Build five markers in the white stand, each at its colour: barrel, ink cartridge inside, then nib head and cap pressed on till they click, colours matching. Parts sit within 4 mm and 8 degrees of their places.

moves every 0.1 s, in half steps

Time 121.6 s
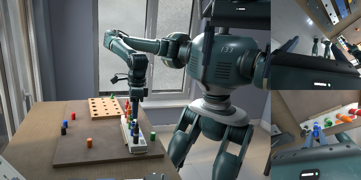C519 R503593435500600500491500600019e473527502 L551523354500600500428500570110e620486378

hold
hold
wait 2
R497512500
R497522500
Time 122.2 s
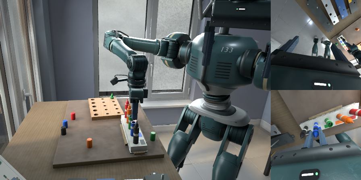C519 R503595435500600500491500600019e473528502 L551524354500600500428500570110e620486378

R497526500
R500524500
R500528500
R500534500
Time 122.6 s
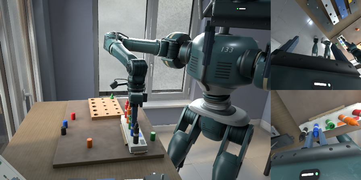C519 R503598434499600499491501600019e473530502 L551523354500600500428500570110e620486378

R500540503
R499544504
hold
R499536504
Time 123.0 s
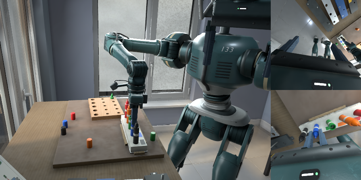C519 R503599434499600499491501600019e473531502 L552523355500600500428500570110e620486378

R499520504
R500504506
R499500504
hold
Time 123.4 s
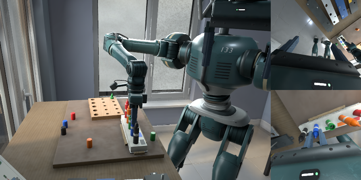C519 R502599434500600500491500600019e473531502 L551524354500600500428500570110e620487378

hold
hold
R502500501501500498516
hold
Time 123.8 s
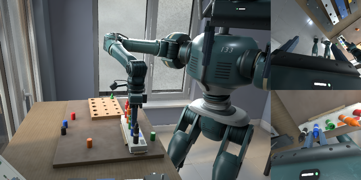C519 R503599435500600500491500600025e473531502 L551523354500600500428500570110e620486378

hold
R500500500
R500496500
R500478500
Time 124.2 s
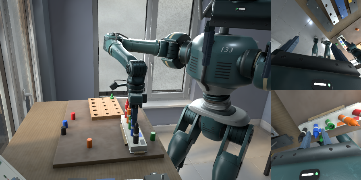C519 R503598435500600500491500600035e473531502 L551523354500600500428500570110e620486378

R499454502
R494430516e502462523
R489420535
R479436566
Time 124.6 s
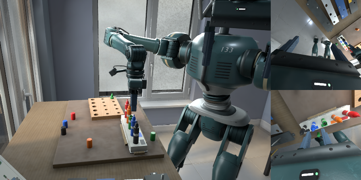C519 R501584439500600500491500600035e473524507 L551524354500600500428500570110e620486378

R470464592
R464494608
R464512611
R464522611502500501500
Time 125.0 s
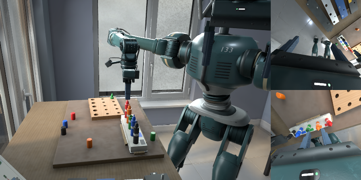C519 R494583462500600499491501600035e474527531 L551524354500600500428500570110e620486378

R464524611
R464526611
R464524611
R464524611
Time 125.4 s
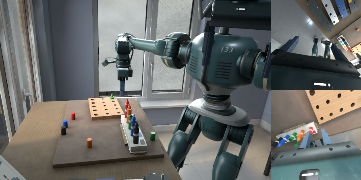C519 R486588485500600499491501600035e484535557 L551524354500600500428500570110e620486378

R466524609
R464524611e589536587
R464524611e590538576
R466524609503500500500
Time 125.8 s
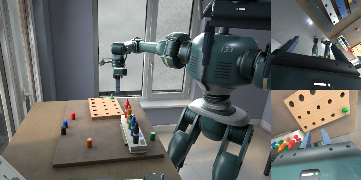C519 R479593507500600499491501600035e502542577 L551524354500600500428500570110e620486378

R466524612
R464524611
R465526607e574518533
R471534591e557518522
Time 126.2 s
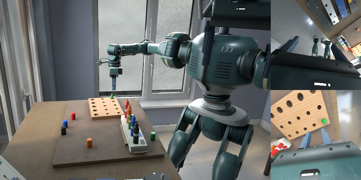C519 R472599530500600499491501600035e519546586 L551523354500600500428500570110e620486378

R479540569
R487540541
R495534519
R499524504
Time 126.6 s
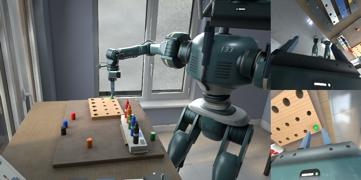C519 R470606537500600500491500600035e525547588 L551524354500600500428500570110e620486378

R500512500
R498504499
hold
hold
hold
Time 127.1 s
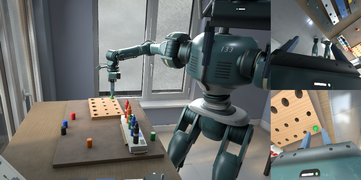C519 R469607537500600500491500600035e525547588 L551524354500600500428500570110e620486378

R498514499
R497530497
R498536499
R500534500e497508497
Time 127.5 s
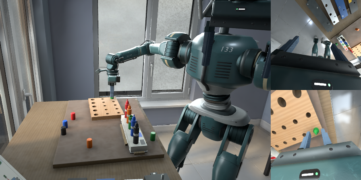C519 R469613537500600500491500600035e523547588 L551524354500600500428500570110e620486378

R500526500e498508499
R500516500
R500508500
hold
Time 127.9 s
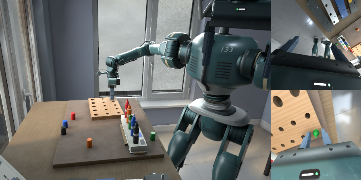C519 R469616537500600500491500600035e523547587 L551524354500600500428500570110e620486378

hold
hold
R500500500500500500478
hold
hold
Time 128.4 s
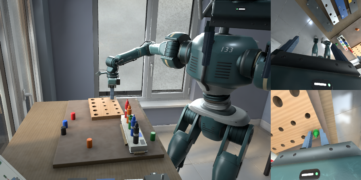C519 R469616537500600500491500600021e523547587 L551524354500600500428500570110e620486378

hold
hold
hold
R500488500500500500493
R500464500500500500504
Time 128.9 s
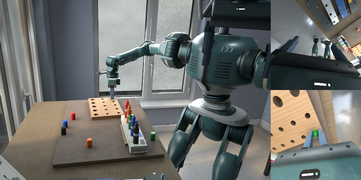C519 R469615537500600500491500600019e523547588 L551524354500600500428500570110e620486378

R506446484
R515436458e485498496
R524440428e466502487
R530450408e446494478
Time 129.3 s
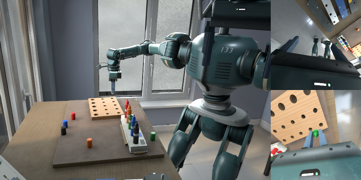C519 R472603529500600500491500600019e520547587 L551524354500600500428500570110e620487378

R535460396e429488466
R536464392
R536464392
R536464392497500500500
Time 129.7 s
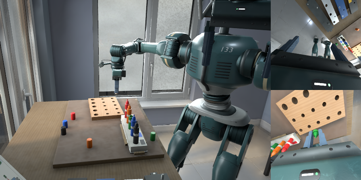C519 R479595507500600501491499600019e504543578 L551524354500600500428500570110e620486378

R537464393
R536464395
R536464395
R536462392
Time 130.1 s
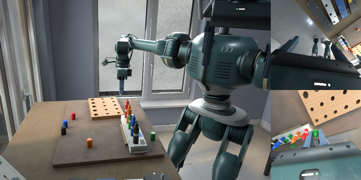C519 R487588486500600500491499600019e486535560 L551524354500600500428500570110e620486378

R537464393e439452386
R537468393e451448384
R537480393e464454378
R537496390498500499500e474468376
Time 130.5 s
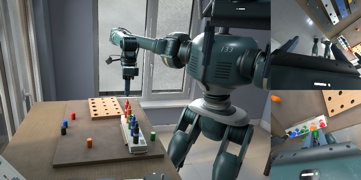C519 R495581463499600501491499600019e475525535 L551523354500600500428500570110e620486378

R533520405
R524544431
R512554463
R504548485
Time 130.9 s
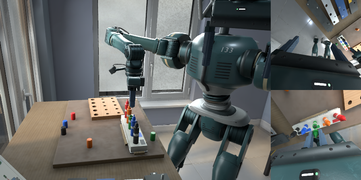C519 R500588448500600501491499600019e472525517 L551524354500600500428500570110e620487378

R501532496
R500520500
hold
R499504502
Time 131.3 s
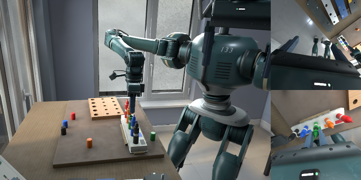C519 R500593448500600500491500600019e472527516 L551524354500600500428500570110e620487378

hold
hold
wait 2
R500512500
R497522500
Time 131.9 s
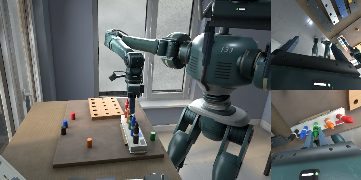C519 R500595448500600500491500600019e472528516 L551524354500600500428500570110e620487378

R497526500
R500522500
R503526500
R502534501
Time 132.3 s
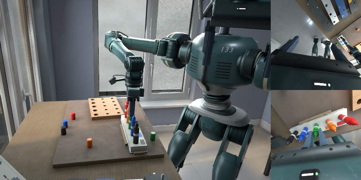C519 R500598447500600499491501600019e472529516 L551523354500600500428500570110e620486378

R497540503
R499544504e498510496
hold
R499534504
